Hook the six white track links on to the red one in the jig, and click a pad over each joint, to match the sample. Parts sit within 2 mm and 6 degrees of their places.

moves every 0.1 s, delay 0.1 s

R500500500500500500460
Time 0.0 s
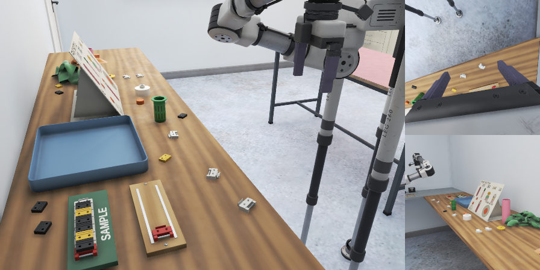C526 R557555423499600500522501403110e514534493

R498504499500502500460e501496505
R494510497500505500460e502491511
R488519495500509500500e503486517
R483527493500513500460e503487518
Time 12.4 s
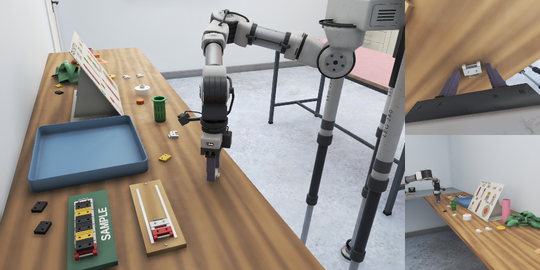C526 R506624440500600500520500598059e514542527

hold
R500500500500500500460
R500500500500500500490
R500499500500500500490
R500492500500499500490
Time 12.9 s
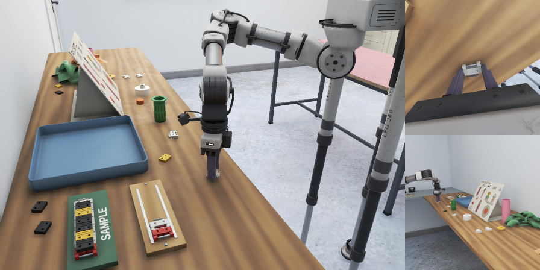C526 R506624440500600500520500598039e514542527

R499485499500497500500
R497478496500488500500
R493474490500479500500
R486475481500470500500
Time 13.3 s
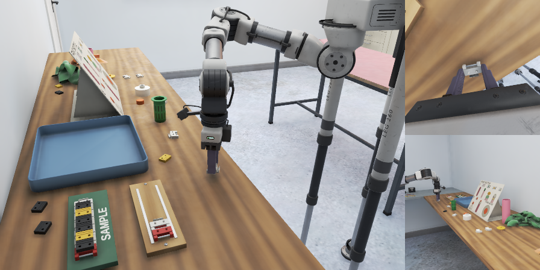C526 R505616439500600500507500600039e515539526

R481479473500463500500
R478487468500460500500
R477492467500459501500
R477496467500459501500
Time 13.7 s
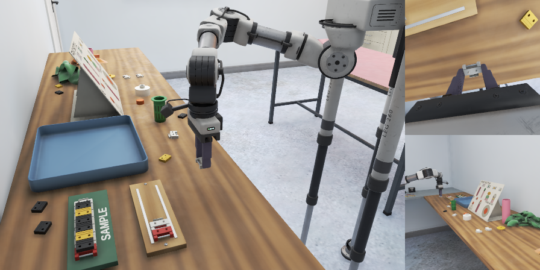C526 R497609427501600500454500589039e512541514

R476498466500459501500
R476500466500459501500
R476501467499459501500
R476501467499459500500
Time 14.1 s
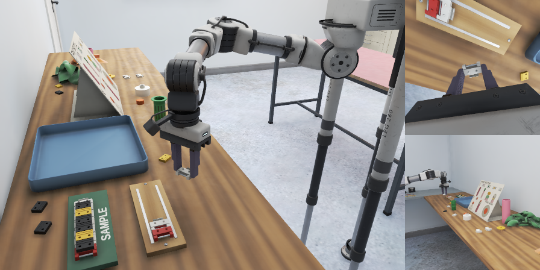C526 R487608412500600500411500546039e511546497

R477502467500460500500
R479505469500463501500
R482507474500467501500
R486510481499474501500
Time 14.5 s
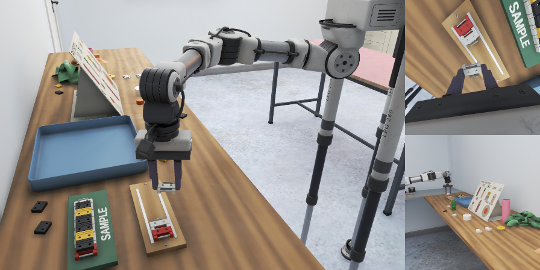C526 R478609398501600501400501490039e513551479

R491512488499482501500
R495512495500490501500
R498509498500495501500
R499506500
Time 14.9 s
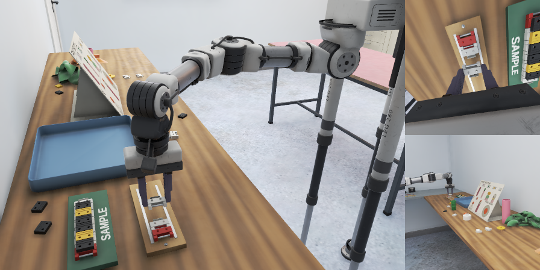C526 R474614394500600500406500467039e514554475

R500504500
hold
R500501500
hold
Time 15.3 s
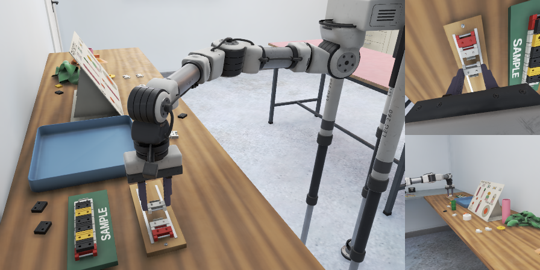C526 R474615394500600500406500466039e514554475

R500500500
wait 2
R500503498
R500506496
R501508495
R501507496
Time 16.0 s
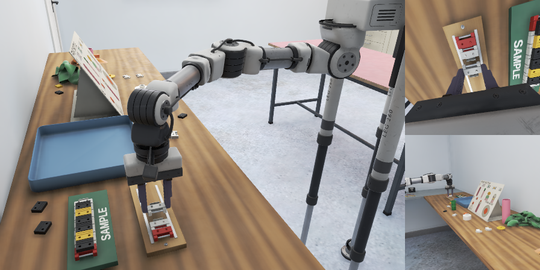C526 R475617393500600500406500467039e515556473

R501507497
R501506497
R501506498
R500506500
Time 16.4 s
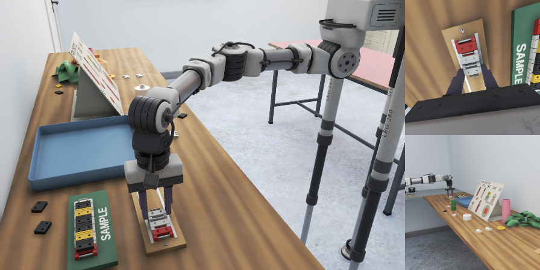C526 R475620391500600500406500467039e515557472

hold
R500501500
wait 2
R500501500500500500514
R500501500500500500512
hold
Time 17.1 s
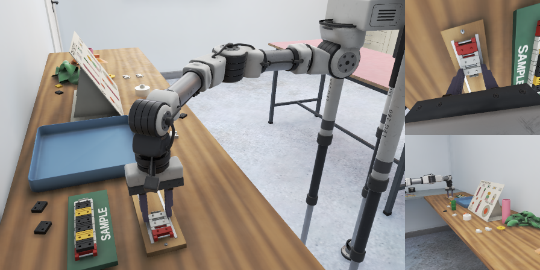C526 R475621391500600500406500467039e515557472

hold
hold
hold
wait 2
R499492500500501500508
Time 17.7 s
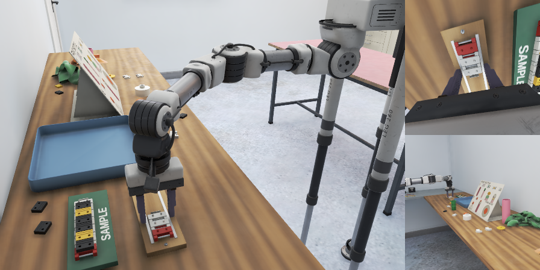C526 R475621391500600500406500467051e515558472

R499483502500502500500
R500475510500507500500
R501473521500513500500
R500476538500519500500
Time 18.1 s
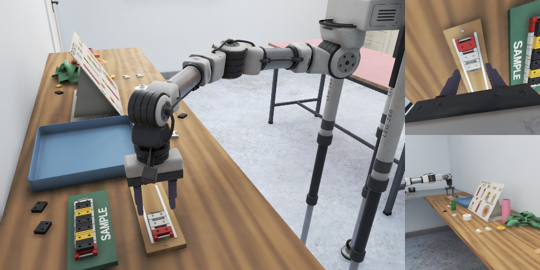C526 R475613394500600500403500474059e514552478

R500483551500523499500
R500490557500525499500
R501495558500526499500
R501498559500526500500
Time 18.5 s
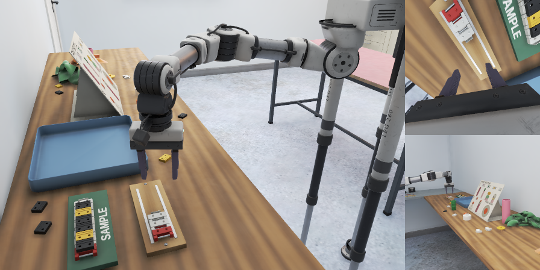C526 R475606416500600500400500508059e510547502

R501499560500526500500
R501500560500526499500
R501501559500526499500
R500500559500526499500e515497551
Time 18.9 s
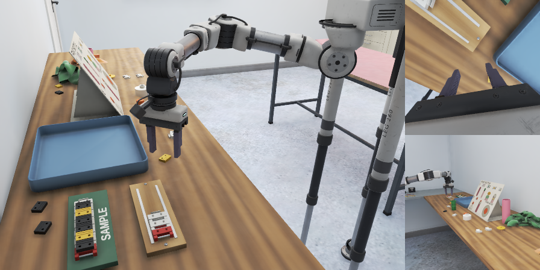C526 R475606441499600500411500545059e514543527

R500500559500525499500e518499550
R500500559500525499500
R501500559500526500500
R501500559501526500500
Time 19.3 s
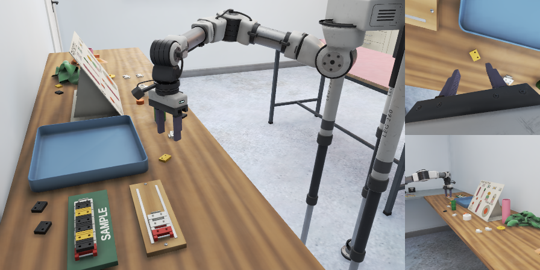C526 R475606467500600499434500575059e523542548

R501500558501525499500
R500502554500523499500
R500506547500520500500
R501510534500516500500
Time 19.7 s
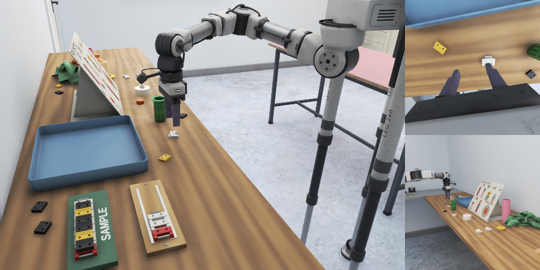C526 R475607491500600500466500594059e534541562

R501513522500511499500
R500513511501506499500
R499510504
R500507500
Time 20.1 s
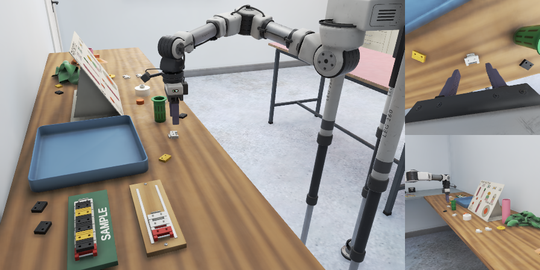C526 R475612499500600500480500598059e536542565

R500504500
hold
hold
R499507498500499500500
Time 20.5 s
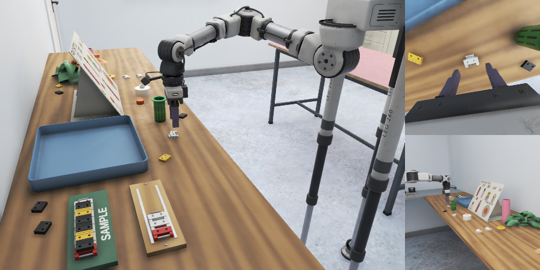C526 R475613499500600500479500598059e536543565

R498515497500498500500
R499519498
R500518499
R500515499
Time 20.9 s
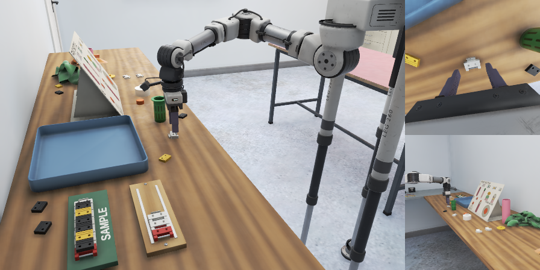C526 R475620499501600500478500598059e534546565

R500512500
R500508501
R500504500
hold
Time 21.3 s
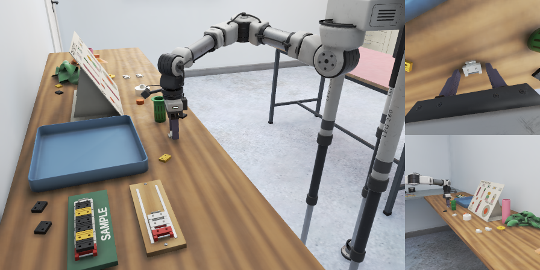C526 R475624499501600500478500597059e534548565

hold
hold
R500500500500500501460
R500500500500500501460
R500500500500500500460
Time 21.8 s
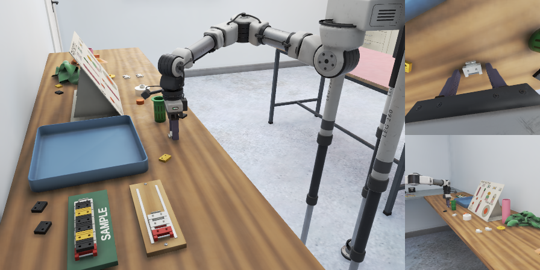C526 R475624499500600500478500597059e534548565

hold
hold
R500500500500500500460
R500500500500500500490
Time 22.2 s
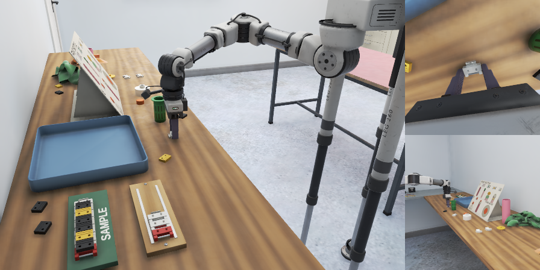C526 R475624499500600500478500597039e534548565

R500500500500500500490
R500496500500500500490
R500488500
R500479495500504500500
R500471487500509500500
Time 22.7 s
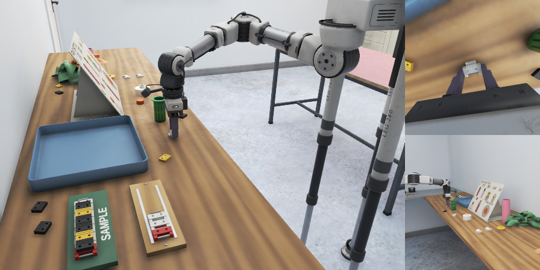C526 R475621498500600500478500598039e534546564

R499470473500514500500
R498474456500520500500
R498481443500524499500
R498487438500525500500
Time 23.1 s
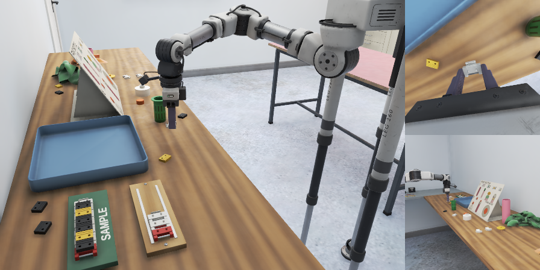C526 R474609484500600500503500600039e527539553

R498494437500525500500
R498497437499525500500
R497499437499525500500
R498500437500525500500
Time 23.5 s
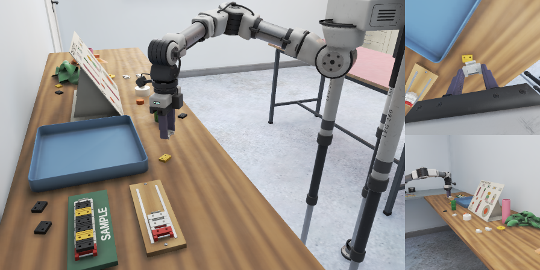C526 R474606457500600500540500592039e517537532

R498500437500525501500
R498500437500525501500
R498501437500526501500
R498501437500526500500
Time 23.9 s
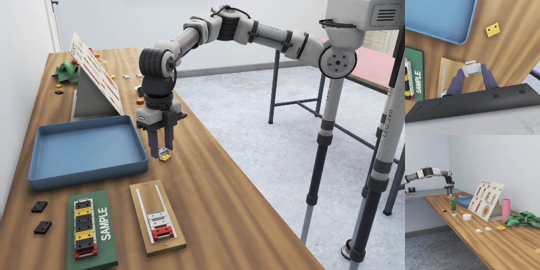C526 R473606429500600500571499570039e512538506

R498503441499524500500
R498507448500521501500
R498512461500517501500
R499516474500512501500
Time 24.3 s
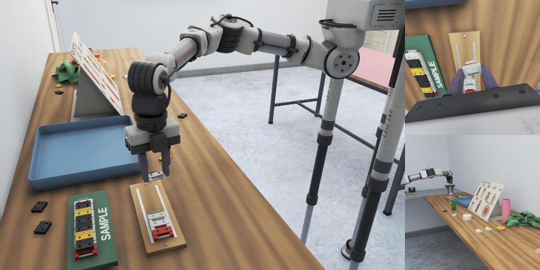C526 R473608405501600501590499543039e514543483

R498516487499507501500
R499513495499503500500
R500508499500501500500
R500505500
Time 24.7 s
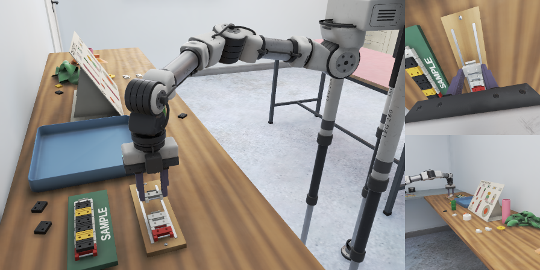C526 R472614400500600500594500534039e514546479

hold
hold
R500501500
hold
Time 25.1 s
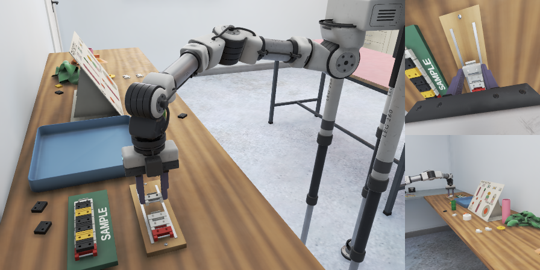C526 R472615400500600500594500534039e514547479

hold
hold
R502503496
R503507493
R502509493
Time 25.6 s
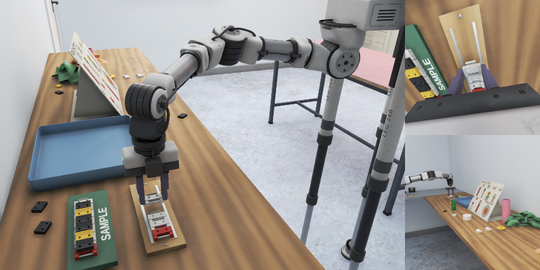C526 R473617398500600500594500534039e514548478

R501508495
R501507497
R501506498
R500506499
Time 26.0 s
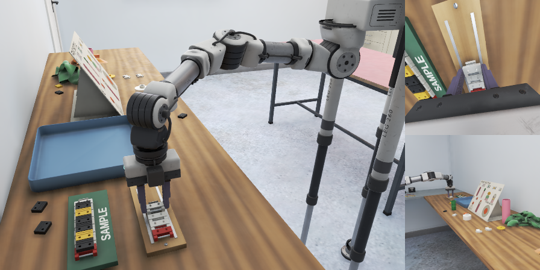C526 R473620397500600500594500534039e514550476

R500506499
hold
R500501500
hold
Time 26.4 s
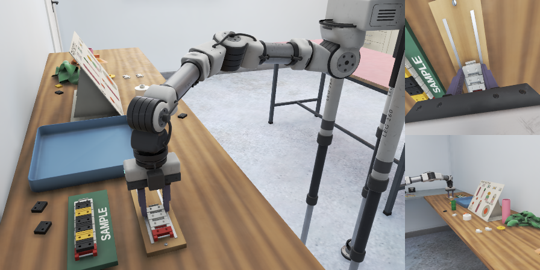C526 R473621396500600500594500534039e514550476

hold
R500501500500500500514
R500501500500500500512
hold
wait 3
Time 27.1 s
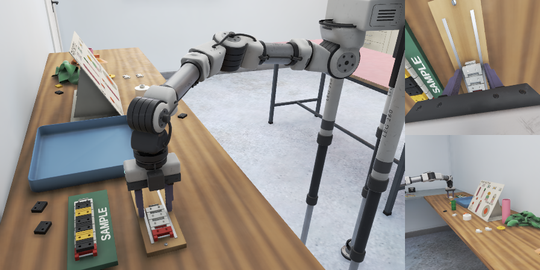C526 R473621396500600500594500534051e514550476

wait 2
R500492500500500500508
R500483501
R501475509500498500500
R503471520500496500500
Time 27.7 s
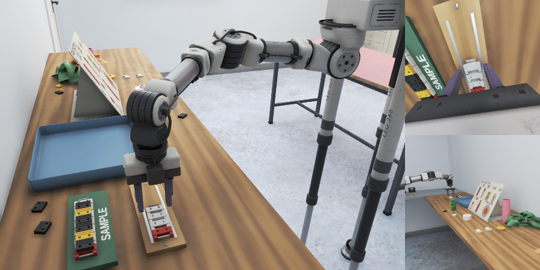C526 R474615398500600500594500535059e514547478

R504472537500494500500
R505478550500493500500
R506486558500492499500e497485561
R507493561500492499500
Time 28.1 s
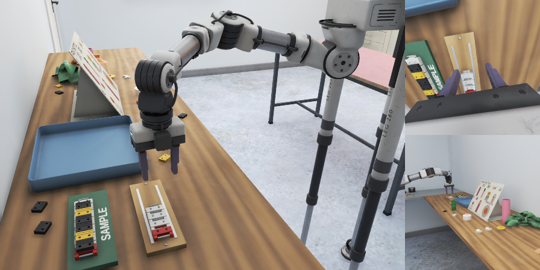C526 R476606417500600500590500544059e512538500

R507497561500492499500
R507499561500492499500
R507500562500491500500
R507500562500491500500
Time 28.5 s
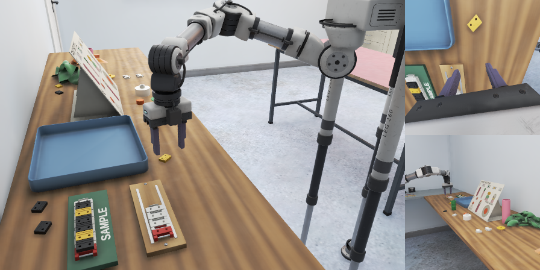C526 R478605444499600500584501555059e516533526

R506500562500492499500
R506500561501492499500
R505500561501492499500
R505500561500492499500e528503547
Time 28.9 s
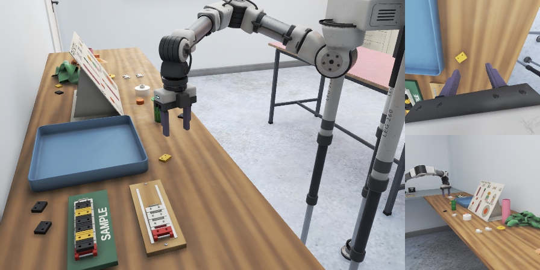C526 R481605470500600500576500565059e526531547

R505501562500492500500
R504501562500492500500
R503500561501492500500
R502500561501492500500
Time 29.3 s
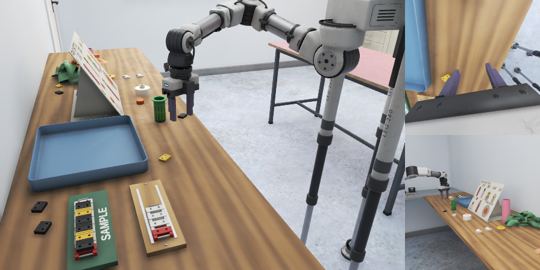C526 R482605497500600500568501574059e540533566

R501500561500492500500
R501500562500492499500
R499500562501492500500
R498501561501492500500
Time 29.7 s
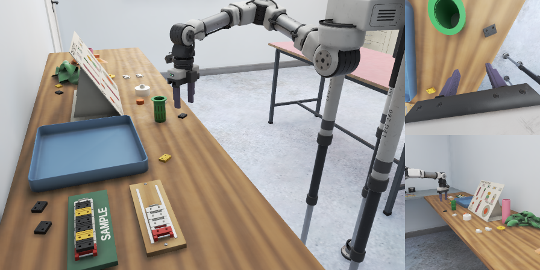C526 R482605524500600500558500581059e554535578

R496501561500491500500
R493500561500491500500e519511513
R489500560501492500500e511512509
R484500558501492500500
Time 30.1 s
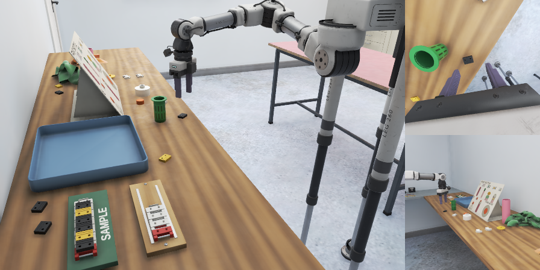C526 R479605550500600500547500588059e563539583

R473501553501492500500
R464502546501492500500
R460505536501493500500
R462508528501494500500
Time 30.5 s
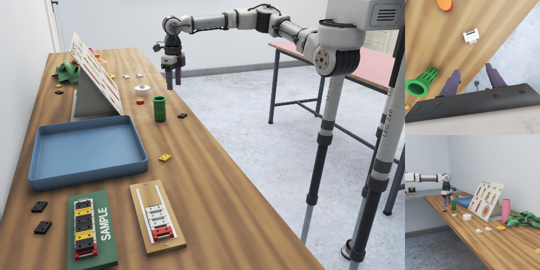C526 R465606570501600500537500593059e555544580

R471512519501495501500
R482516511501496501500
R491514505
R496511501
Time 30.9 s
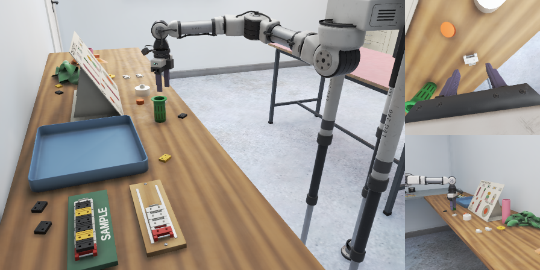C526 R456611576500600500531500595059e547549576

R498506499
R500503499
R500501500
hold
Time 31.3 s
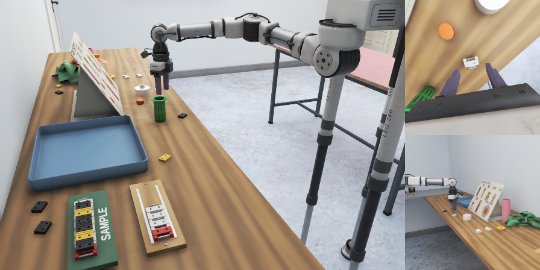C526 R456613576500600500531500595059e546550576

hold
hold
R499507499
R498513498
R498516499
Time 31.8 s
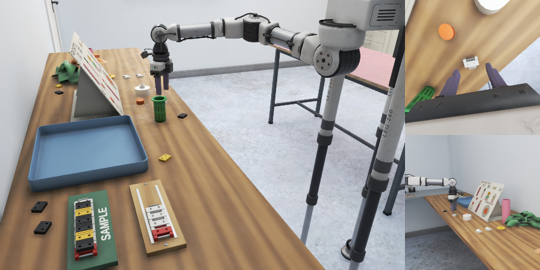C526 R456615576500600500531500595059e546551576

R499516500
R500514500
R500512500
R500508500
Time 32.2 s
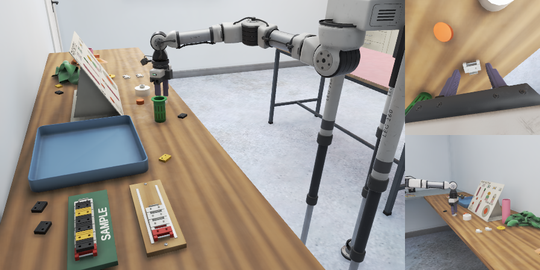C526 R455621576500600500531500595059e545555576

R500504500
hold
R501501500
hold
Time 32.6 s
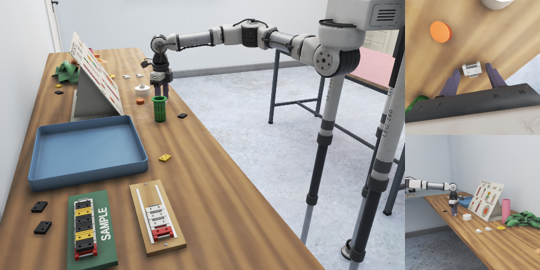C526 R455623576500600500531500595059e545555576

R500500500
R500499500500500500460
R500500500500500500460
R500500500500500500460
hold
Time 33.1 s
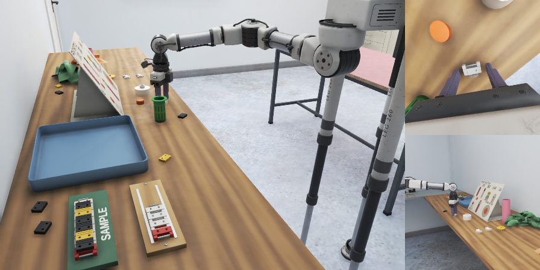C526 R455623576500600500531500595057e545555576

R500500500500500500460
R500500500500500500460
R500499500500500500490
R500492500500500500490
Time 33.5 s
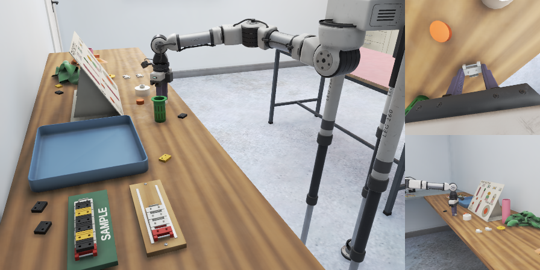C526 R455623576500600500531500595039e545555576

R499483500500499500490
R497472497500496500500
R492466492499491500500
R480466482500486500500
